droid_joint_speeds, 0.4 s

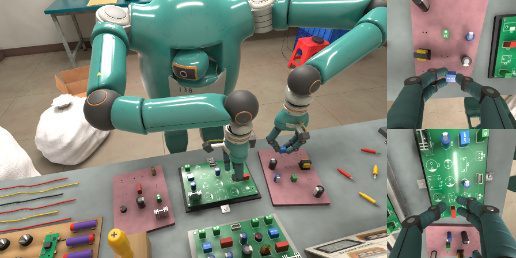R joints 88 26 -65 89 -101 94 82, 436 36 73, -5 3 -100, -100 5 6, 18, tips 0 -18 146, 12 17 147, -12 17 147. L joints 95 73 -90 125 -93 72 -24, 384 212 72, 0 1 -100, -13 -99 -1, 12, tips 0 15 145, 12 -15 146, -12 -15 146. Torso joints 457. Base. Camera 808 -127 594, -73 11 -67, 19 98 -4

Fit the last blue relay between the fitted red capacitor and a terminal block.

[-0.23, 0.77, 0.09, 0.55, 0.06, -0.01, -0.37, 0.85, 0.000, 0.000, 0.000, 0.000, 0.000, 0.000, 0.000, 0.000, 0.000, 0.11, -0.43, 0.01, -0.15, 0.02, 0.08, 0.41, 1.00, 0.000, 0.000, 0.000, 0.000, 0.000, 0.000, 0.000, 0.000, 0.000, 0.000, 0.000, 0.000, 0.000]
